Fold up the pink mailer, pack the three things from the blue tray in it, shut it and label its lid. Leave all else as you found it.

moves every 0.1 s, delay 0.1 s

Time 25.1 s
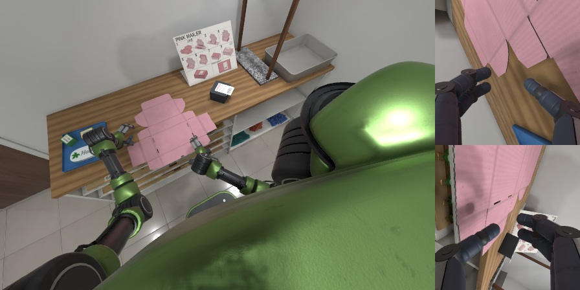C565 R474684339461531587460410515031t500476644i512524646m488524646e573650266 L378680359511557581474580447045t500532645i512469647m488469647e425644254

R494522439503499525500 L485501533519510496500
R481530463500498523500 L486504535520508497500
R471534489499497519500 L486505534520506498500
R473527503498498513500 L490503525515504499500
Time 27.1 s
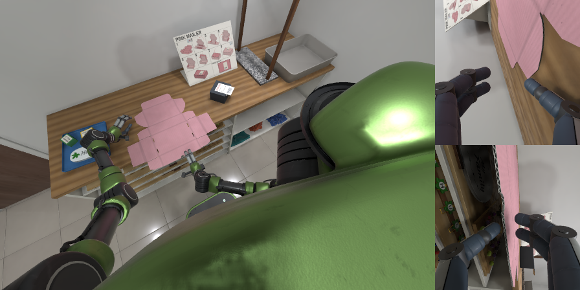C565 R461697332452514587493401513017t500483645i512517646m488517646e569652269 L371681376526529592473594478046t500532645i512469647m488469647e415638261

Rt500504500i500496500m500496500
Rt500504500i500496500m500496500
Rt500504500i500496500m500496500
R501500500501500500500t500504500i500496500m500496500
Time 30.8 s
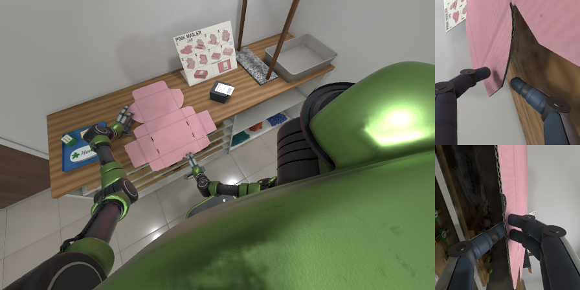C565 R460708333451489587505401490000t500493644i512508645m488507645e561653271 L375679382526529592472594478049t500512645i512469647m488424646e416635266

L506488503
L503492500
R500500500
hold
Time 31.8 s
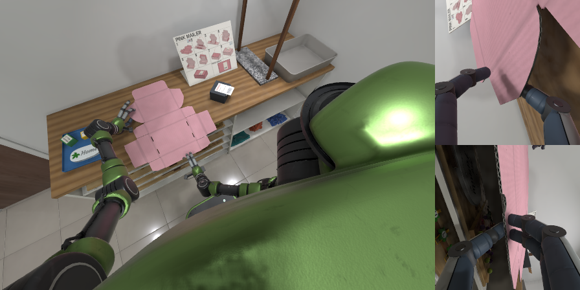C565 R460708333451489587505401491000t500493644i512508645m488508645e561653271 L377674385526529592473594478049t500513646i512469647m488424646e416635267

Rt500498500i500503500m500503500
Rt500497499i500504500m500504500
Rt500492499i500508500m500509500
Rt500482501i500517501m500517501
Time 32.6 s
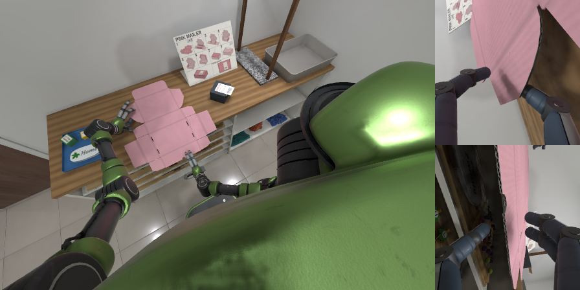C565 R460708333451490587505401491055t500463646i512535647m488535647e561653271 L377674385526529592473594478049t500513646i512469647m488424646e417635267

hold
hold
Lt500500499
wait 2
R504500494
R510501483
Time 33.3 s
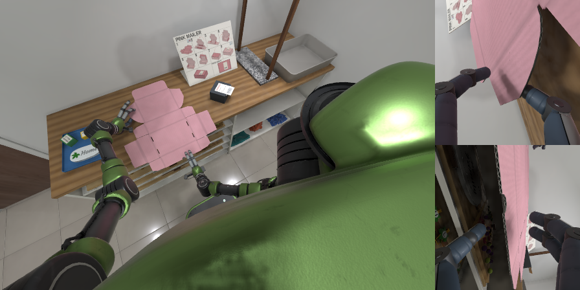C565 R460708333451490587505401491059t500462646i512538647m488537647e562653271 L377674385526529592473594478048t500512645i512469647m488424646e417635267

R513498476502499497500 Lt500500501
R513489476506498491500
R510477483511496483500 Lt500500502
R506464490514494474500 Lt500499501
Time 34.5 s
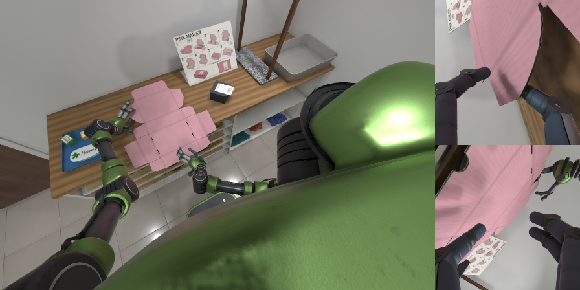C565 R455687336434518573436435458059t500462646i512538647m488537647e563653269 L377674385526529592473594478048t500512643i512469647m488424646e416635267

R472499539497488460500 Lt500503504
R472500540495487461500 Lt500501505
R472500540492486462500 Lt500498504
R472500540491485462500 Lt500494501
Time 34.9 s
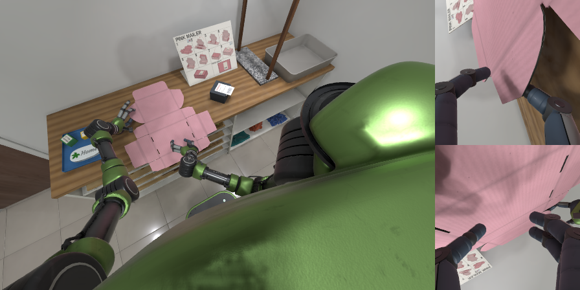C565 R446687349439548563421467449059t500462646i512538647m488537647e544655274 L377674385526529592473594478052t500516648i512469647m488424646e417635267

R477502533491487469500 L501502500500501502500t500492497
R486506520494491480500 L500506501500503504500t500492493
R495511508 L500510502501505506500t500499494
R500513501 L500512502501506507500t500505495
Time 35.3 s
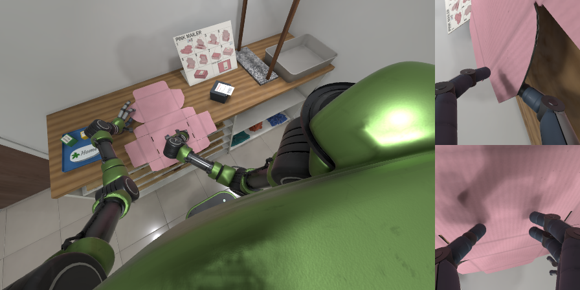C565 R440689358450570551420487441059t500462646i512538647m488537647e531653281 L377675385527530592471593478044t500508646i512469647m488424646e417635267

R501515499 L501513502501506507500t500509497
R501517499 L500514503501506507500t500509500
R501516499 L501506501502509510500t500507504
Rt500498500 L503491497503514515500t500500506
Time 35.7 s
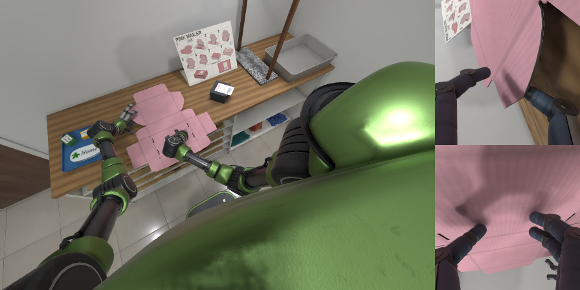C565 R439692359452571551421489440058t500462645i512538647m488537647e529653282 L377681386531531590461591483055t500519643i512469647m488424646e415632270

R502510498 L506477493504519519500
R502510498t500498501 L508469490504522521500
L509468488504524521500
L509468486504526519500
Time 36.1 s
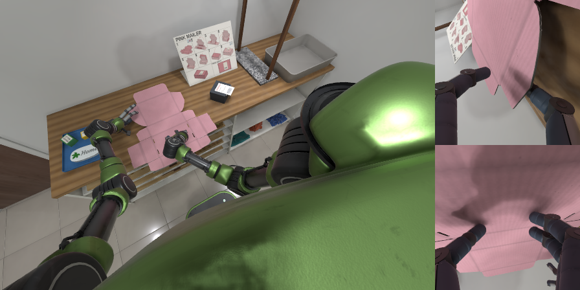C565 R439693359452571551421490440058t500462645i512537646m488537647e529653282 L379674384543535583441581496057t500521649i512469647m488424646e415634268

L510469484504527518500
L511468480503527516500
Rt500498501 L514468475503525515500
L517469470502523513500
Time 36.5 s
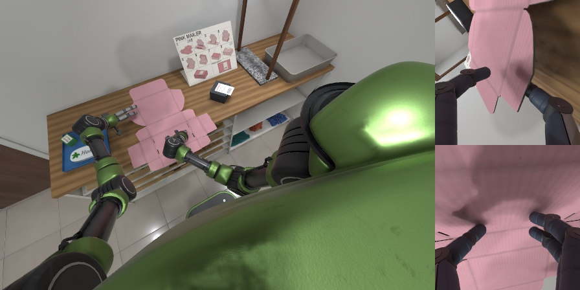C565 R439693359452571552421490440058t500462645i512537646m488537647e529653282 L382664378558542570428567519056t500520649i512469647m488424646e414634267

L520471465502521511500
Ri500501501 L522474462502519508500
Rt500497502 L522478460502516506500
L523483458503514503500
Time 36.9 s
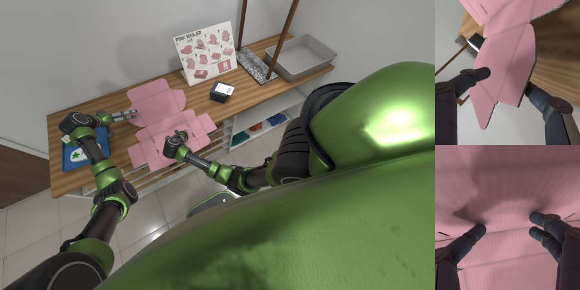C565 R439693359452571552421490440058t500462645i512537647m488537647e529653282 L388655367567549556427557537056t500520649i512469647m488424646e416638262

L520488465503510502500
L513493478t500498500
L506497490501503500500t500499502
Rt500497500i500502500 Lt500500502
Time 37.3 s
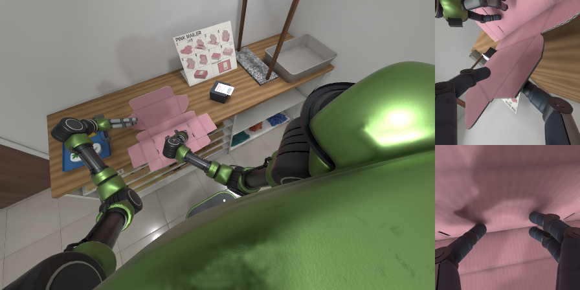C565 R439693359452571552421490440058t500462646i512537647m488537647e529653282 L394652357571549551430554546056t500520649i512469647m488424646e419642257

Lt500500502
Rt500496500
Ri500502500
hold
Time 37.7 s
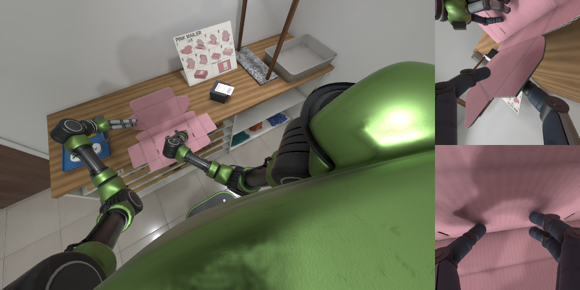C565 R438693359452571552421490440059t500461645i512537647m488537647e529653282 L394652356572549550430554547057t500521651i512469647m488424646e419642257

L502503501
L504517502504500503500
Ri500503500 L507531502507499506500
L509543502510499508500
L510547502511499508500
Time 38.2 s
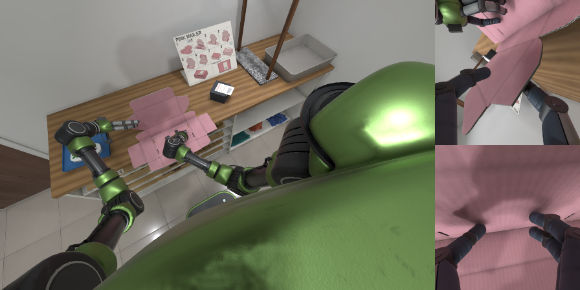C565 R438693359452571552421490440059t500462645i512537646m488537647e529653282 L395657357570549553428549549057t500521651i512469647m488424646e423644253

L511548503512500509500
L512548504512500511500
L512548504511500515500
Rt500496501 L511546503511498519500
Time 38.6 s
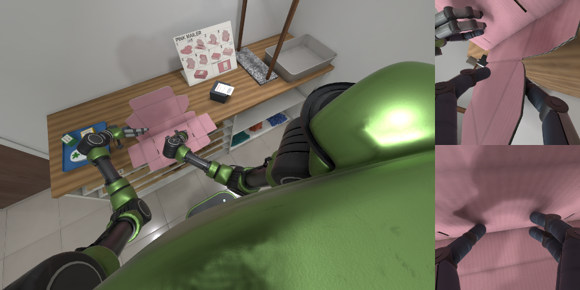C565 R438693359452571552421490440059t500462645i512538646m488537647e529653282 L398673358565549559424535555058t500522652i512469647m488424646e429648247

L511542502509494522500
L511536501508490524500
Ri500502501 L509525501506486525500
L508517501505484525500
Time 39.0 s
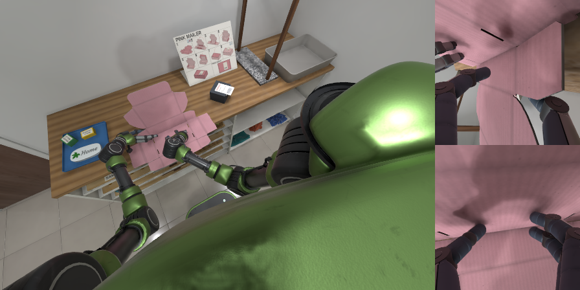C565 R438693359452571552421490440059t500462645i512538646m488537647e529653282 L401686359548556568415510552059t500523652i512469647m488424646e438652239

Rt500495501 L508511500504487526500
L507508499503493527500
L506507498500500528500
L505506498498505527500
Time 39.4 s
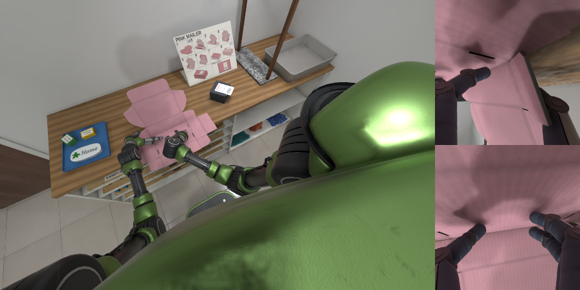C565 R438693359452571552421490440059t500461646i512538647m488537647e529653283 L401690360521563575410482540059t500523652i512469647m488424646e443654233

L504504499498505519500
hold
Li500496502
Li500494502m500499499
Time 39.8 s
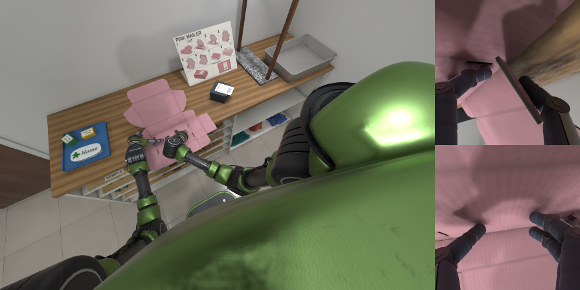C565 R438693360452571552421490440059t500461646i512537647m488537647e529653283 L402690359512568573416468544060t500525652i512471646m488424646e444654232

Li500492502
Li500490503
L502502500i500488503
L502496500
L502493498i500496500
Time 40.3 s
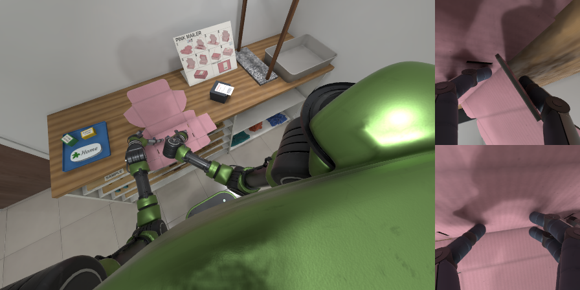C565 R438693360452571552421490440059t500461646i512537647m488537647e529653283 L402690359511568572417467544060t500525652i512471647m488424645e444654232

L504493496i500495499
L505494495i500495498
L506496494i500499499
Ri500503500 L505501495i500502500
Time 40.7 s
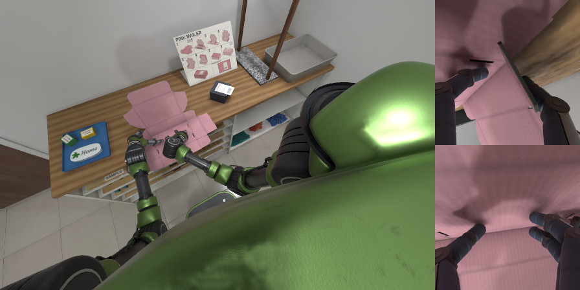C565 R439693359452571551421490440059t500461646i512538647m488537647e529653282 L403689357511568572417466545063t500525652i512466646m488423645e445654230

L504507497m500500501
L503509499
Rt500496500i500502500
L503508499m500502500
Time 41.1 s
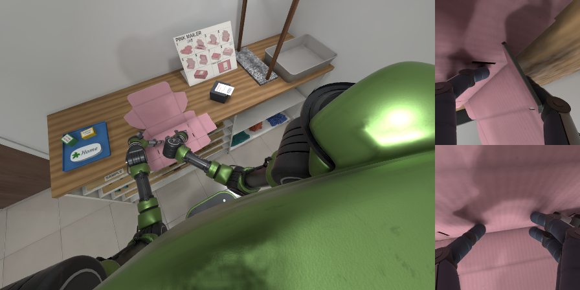C565 R438693359452571552421490440060t500461646i512539647m488537647e529653283 L403690357511568573417465545063t500526652i512468646m488423646e445654230

Ri500501500
Li500501501m500502499
hold
Lt500477491i500500502
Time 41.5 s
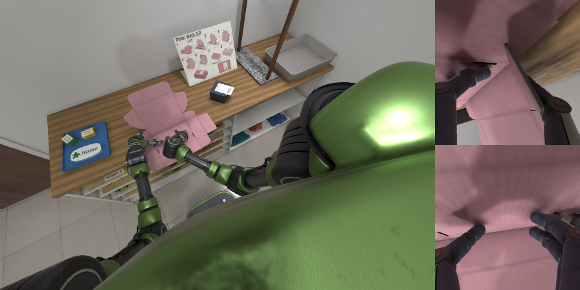C565 R438693360452571551421490440060t500461645i512539646m488537647e529653283 L403690357512568573417466545063t500528652i512470646m488424645e445654230

Ri500500501 Lt500470490i500499503m500501502
Li500498503m500503503
Rt500497502 Li500497502m500499501
Li500495501
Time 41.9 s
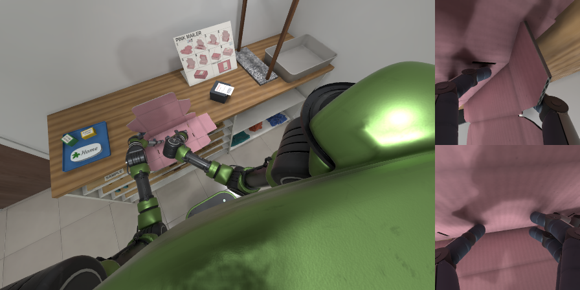C565 R438693360452571551421490440060t500461645i512538647m488537647e529653283 L403690357511568573417465545050t500515649i512470648m488425646e445654230

Li500494500m500498499
Ri500499500 Li500493499m500497499
hold
Li500500499m500500499
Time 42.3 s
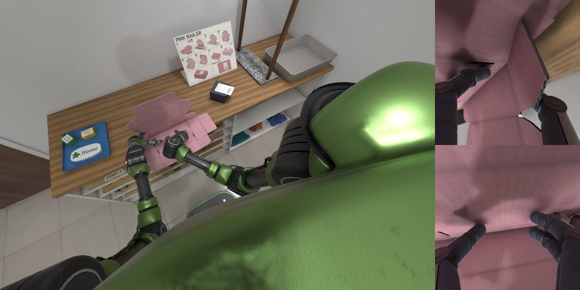C565 R439693359452571552421490440060t500461646i512538647m488537647e529653283 L403690358511567573417466545050t500513648i512468646m488423646e445654230

Rt500497500 Li500501500m500501499
Li500502501
Lm500502500
Ri500499500 Li500501502m500503501
Lm500503502
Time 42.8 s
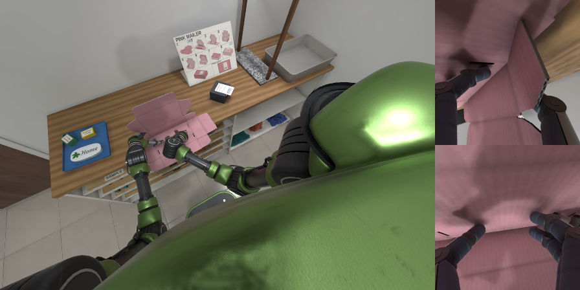C565 R438693359452571551421490440060t500461645i512538647m488537647e529653283 L403690358511567573417466545048t500513648i512471647m488423645e445654230

Lt500488495i500498500m500501501
Rt500498501 Lt500489492i500496499m500501502
Lt500487491i500495499m500502503
Lt500484490i500494499m500503503
Lt500480486m500504502
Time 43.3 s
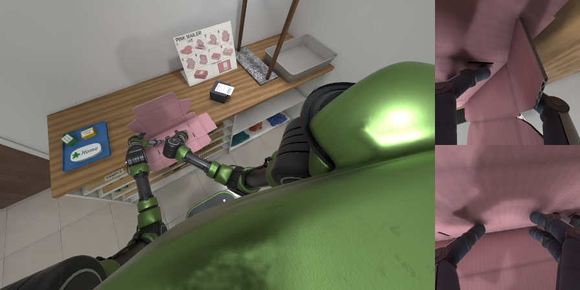C565 R439693359452571552421490440060t500460645i512538646m488537647e529653283 L403690357513568572417467545048t500511645i512468646m488423646e445654230

Ri500499500 Lt500477486i500495501m500504501
Lt500477486i500497502m500497497
Rt500499501i500499500
Li500504503m500505501
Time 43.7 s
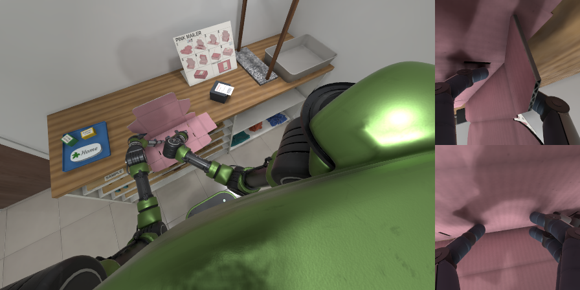C565 R439693359453571552420490440060t500460645i512538646m488537647e529653283 L403690358512568572417467545046t500507643i512467645m488420644e445654231

Li500507504m500509503
Li500510504m500507503
Li500506503m500508503
Rt500500501i500499501 Li500500502m500509505
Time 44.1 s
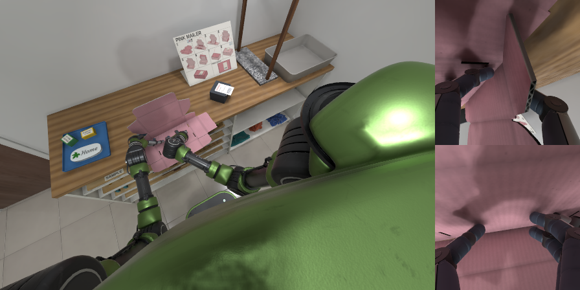C565 R439693359453572552420491440060t500460645i512538646m488537647e529653283 L403690358512568572417467545039t500504641i512475648m488422644e445654231

Li500492500m500512506
hold
Lt500509504i500490496m500504501
Rt500501501 Lt500525509i500490496
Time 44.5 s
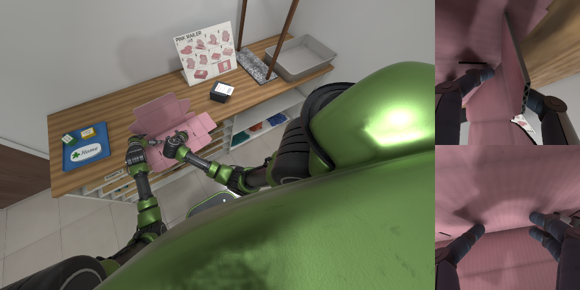C565 R439693359453572552420490440060t500460646i512537647m488537647e529653283 L403690358513568572417467545040t500504641i512473647m488422645e445654231

Lt500534509i500490496m500503500
L500506500t500534505i500490498m500503500
Lt500518501i500492501
Rt500501501 Li500498504m500501501
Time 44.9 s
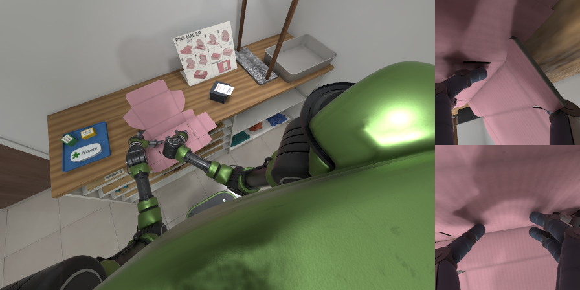C565 R439693359453571552420490440060t500461646i512538647m488537647e528653283 L403690357513568572417467545081t500543650i512465643m488425645e445654230

Lt500505499i500508504
Rt500501500i500499500 Lt500506499i500506504m500499501
Lt500508499i500508504m500497500
Rt500501500 Lt500509499i500505504
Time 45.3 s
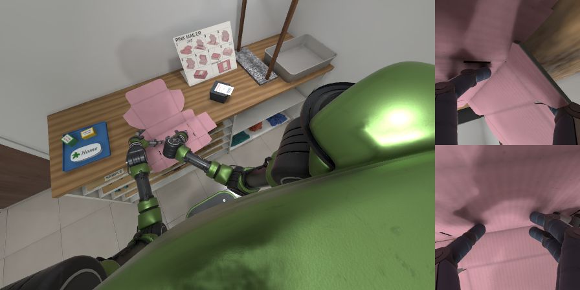C565 R439693359453571552420490440060t500460646i512538647m488537647e528653283 L403690357512568572417467545084t500550649i512472647m488425646e445654230

Lt500509499i500501503m500496499
Rt500502501 Lt500509499i500495501m500495498
Lt500509498i500489498m500495497
Ri500499500
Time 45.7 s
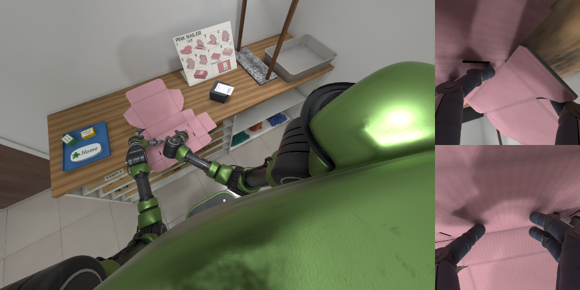C565 R439693359453571552420490440060t500461645i512538647m488537647e528653283 L403690357512568573417466545095t500561648i512473648m488424646e445654230

Lt500505498i500494497m500500499
Lt500507498i500493498m500501499
Lt500508497i500493498
Rt500502501 Lt500507498i500493500m500501500
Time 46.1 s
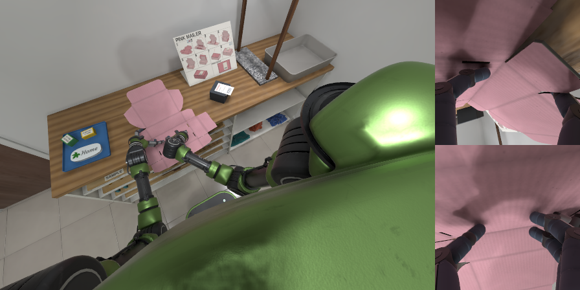C565 R439693359453571552420490440060t500461646i512538647m488537647e528653283 L403690357512568573417467545105t500569645i512468645m488424645e445654230

Rt500502500 Lt500508497i500494502m500501501
Lt500492501i500498504m500501502
Lt500481502i500503504m500503503
Li500506504m500503503
Rt500503501 Lt500488501i500505504m500501502
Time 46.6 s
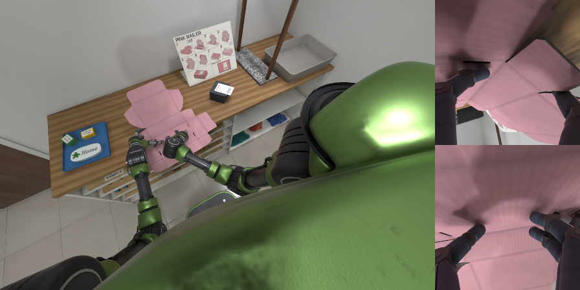C565 R438693360453571552420490440060t500461645i512538647m488537647e528653283 L403690357512568573417466545098t500562646i512469647m488425647e445654230

Ri500498500 Li500503502m500501500
Li500498500m500499498
Li500493497m500490494
hold
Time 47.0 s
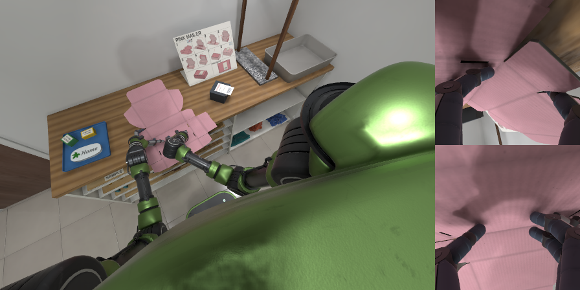C565 R439693359453571552420490440060t500461645i512538647m488537647e528653283 L403690357511568573417466545093t500559646i512473649m488424647e445654230

Li500494497m500493495
Li500498499m500491493
hold
Li500502502m500495496
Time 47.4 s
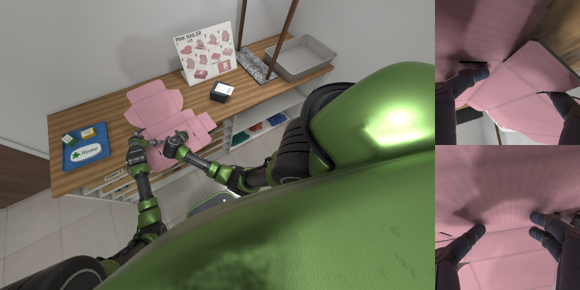C565 R439693359453571552420490441060t500461646i512538646m488537647e528653283 L403690357511567573417466544096t500558646i512468645m488421644e445654230

Ri500497500 Lm500501500
Li500503503m500507504
hold
hold
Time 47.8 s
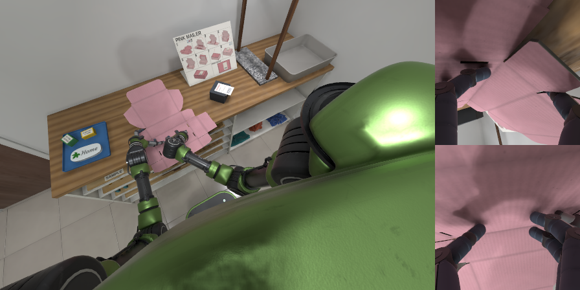C565 R439693359453571552420490441060t500461646i512538646m488537647e528653283 L403690357511567573418465545096t500559646i512471647m488420643e445654230

L498502499t500497500i500498499m500502500
L495497498t500499500i500499499m500499499
L489493495t500501500i500497499m500496498
L484488491t500503501i500496500m500495499
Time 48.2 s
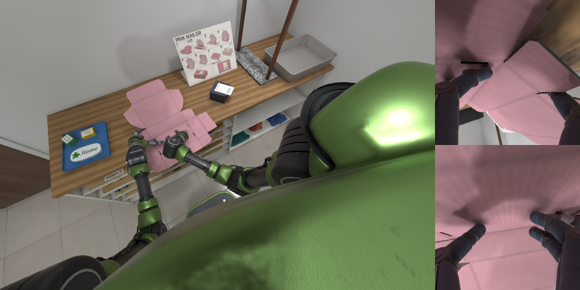C565 R439693359453571552420490441059t500461646i512538646m488537647e528653283 L403690357511568573418465545096t500559645i512471647m488421643e445654230

L479486488t500505500i500492500m500498500
L476485486i500484500m500504503
R499510501i500496501 L471479486t500500499i500478500m500507504
R498510501498500502500 L468474489499500499500t500499500i500476500m500509504
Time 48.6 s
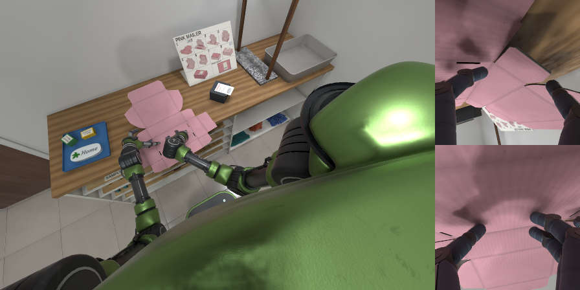C565 R439693359453571552420490441059t500461646i512538646m488537647e528653283 L396685353511568573418465545107t500563645i512459647m488419643e445654228

R498510502 L469475499499498492500i500484499m500509502
R498510503498501501500i500496500 L472481509497497483500m500509501
R498510503498501501500 L475488518497495475500m500508500
R497510503498501501500 L477491522496494472500m500507500
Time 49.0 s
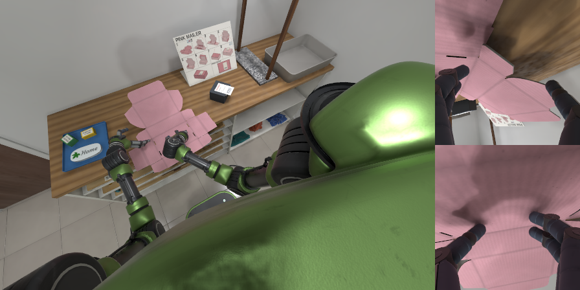C565 R439693360453571552420490441059t500461646i512537647m488537647e528653283 L387678352515568572415472544110t500562645i512440647m488429646e441654233

R498510503498501501500i500498500 L478493523495493471500m500506500
R498511503498501501500 L479493523495492470500m500505500
R498511503498501501500i500499500 L478493523495492470500
R498511503498501501500 L478494523495491471500
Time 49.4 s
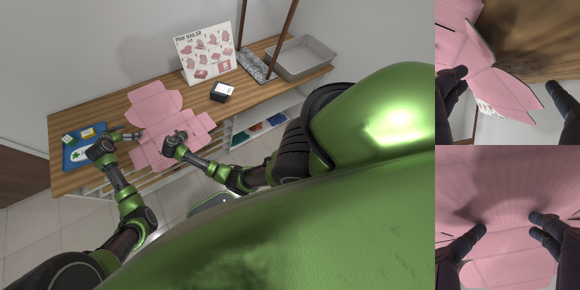C565 R438693360454572553418490443057t500462645i512536647m488537647e527652283 L380675358531563571408503538106t500562646i512439646m488438647e431650244

R498511503499501501500 L478494523495491471500
R498511503499501501500t500500501 L479494523495491471500
R498511503499501502500i500499500 L479494522494490471500
R498511503498501502500i500500501 L479494522494490471500
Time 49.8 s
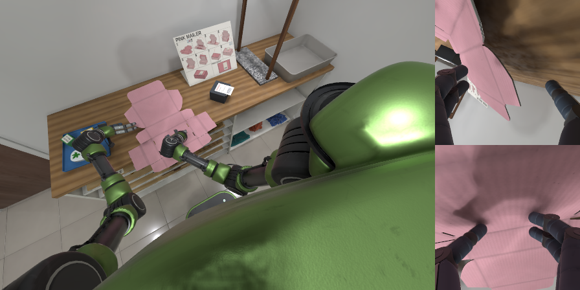C565 R438693361456572554417490445057t500463645i512536646m488537647e526652284 L373672367546553572412540527105t500562646i512439646m488439646e417641258

R498511503498501501500t500499501 L480494523493490472500
R498511504498501501500 L480494522494490473500
Rt500498501i500501500 L486495516495493481500
hold
